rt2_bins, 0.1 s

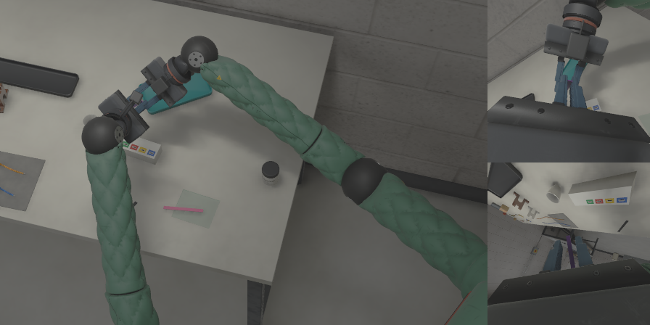R 1052 85 166, 21 80 -56, -83 -16 -54, 26. L 1019 86 217, 49 -68 -55, -83 -16 -54, 7. Camera 54 468 1746, 39 -28 -88, -58 -81 0

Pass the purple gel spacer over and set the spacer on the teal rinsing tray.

0 127 129 127 128 129 128 195 128 128 128 128 128 128 254
